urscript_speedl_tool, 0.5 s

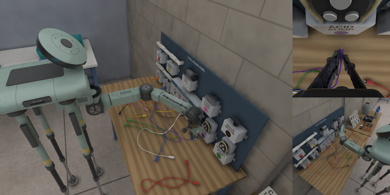R 323 1003 803, 19 98 7, 36 0 -93, 13. Base. Camera 1072, 0 63 77, 100 0 0

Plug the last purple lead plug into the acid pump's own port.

speedl(in_tool([0.051, -0.002, 0.010, 0.00, 0.00, 0.00]), a=5)
rq_move(255)
set_base([0.000, 0.000, 0.000])
